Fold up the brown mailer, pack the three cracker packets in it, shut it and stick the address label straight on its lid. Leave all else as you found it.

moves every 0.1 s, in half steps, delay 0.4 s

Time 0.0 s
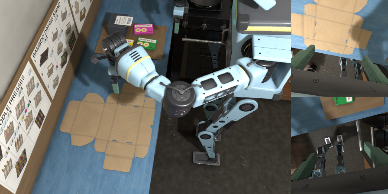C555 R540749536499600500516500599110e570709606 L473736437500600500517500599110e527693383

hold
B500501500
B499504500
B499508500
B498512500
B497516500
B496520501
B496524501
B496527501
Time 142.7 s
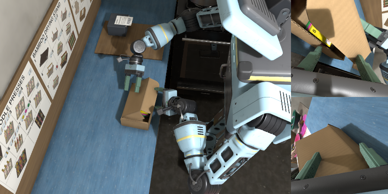C555 R482783456482557420445561556090e560740535 L513783446446556562499425566080e555761335

R500500500 L489516501496500499500
R502504501501496506500 L491520498488502499500
R504510501503494510500 L495524494481504498500
R504512501503492510500 L498522493480504500500
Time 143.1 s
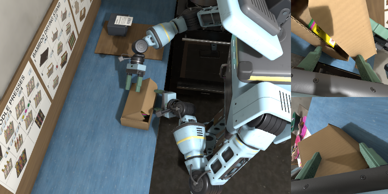C555 R482783456482557420445562557090e560740536 L511787446446556563499425567080e555761336

R504512501503492510500 L499518494483502499500
R504512501503492510500 L496516495484502501500
R506512502503492510500 L495514496484502501500
R504512501503494510500 L497512498486502499500
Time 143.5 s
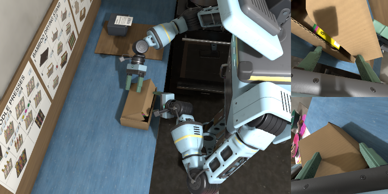C555 R483785457482557420439557555090e561741536 L510792445448564557501434575080e552760337

R504512501503494510500 L497510498488500499500
R504512501503492510500
R506512502503492510500
R506514502502494507500 L497498500
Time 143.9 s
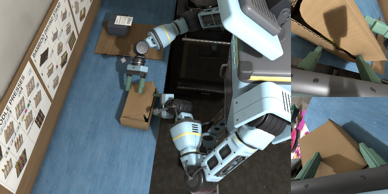C555 R483787457482557420432552553090e562742535 L510795444449570550503443582080e550759340

R507516500504494505500 L499496502e494496498
R504514501505494506500 L506496499
R504512501504496505500 L514494498
R503510500502498504500 L522494497504498501500
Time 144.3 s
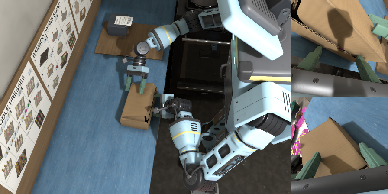C555 R484788457482556419428548550091e563743535 L510796444449571549503445583079e549759340

R503506500502498504500 L527492498507500500500
L520494497506500499500
hold
hold
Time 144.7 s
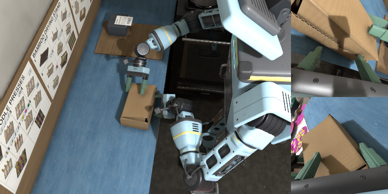C555 R484789457482556419425545548091e563744535 L513795443449570549502444582080e550760339

hold
L502474507520496500490
L501448508533496500500
L492444497504508498500e468472486
L481450485464520495500e413444512
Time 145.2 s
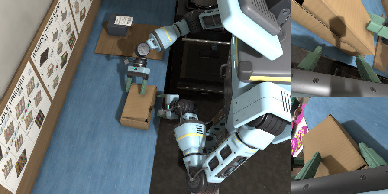C555 R485789457482557420424544548091e563744535 L515794443449569551502442581080e552760338

L473452479445526493500e394430533
L471454478439528491500e400426545
L467462477438526493500e412428559
R500502500 L462474481438522493500e426434567
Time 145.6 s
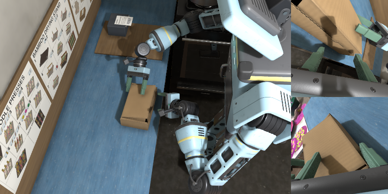C555 R485789457482557420424544548091e563744535 L515784443451566557504437577070e546755336

L459508488446514492500
L460536497456506494500
L476556499474500498500
L490560500
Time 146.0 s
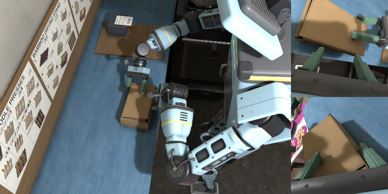C555 R485790457482557420424544548090e563744535 L508776438463588530518475595070e527740347

L500556497500500500500
L502544497
L501524498
L500510500
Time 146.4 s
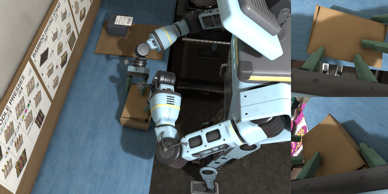C555 R485790457482557420424544548090e563744535 L501784437467594507522500598070e525740356

hold
L500502500
R499494504500502497500
R495456524497514480500
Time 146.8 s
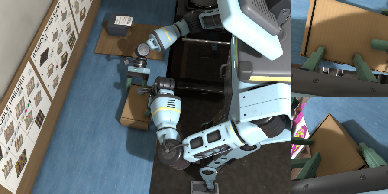C555 R485790457482557420424544548090e563744535 L501791437467594508522500598070e527742356

R492420547499524469500
R506426568518514493500
R527458576539496522500e527436573
R541476584550486536500
